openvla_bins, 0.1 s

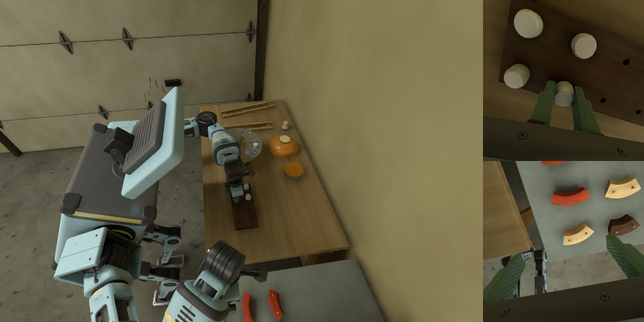R -34 362 676, 1 67 74, 15 74 -66, 110. L -28 171 1099, 1 67 74, 27 71 -65, 23. Base. Camera 1769, 0 -67 -74

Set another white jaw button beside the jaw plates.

128 128 128 128 128 128 255 126 114 121 128 128 128 4 128 128 128
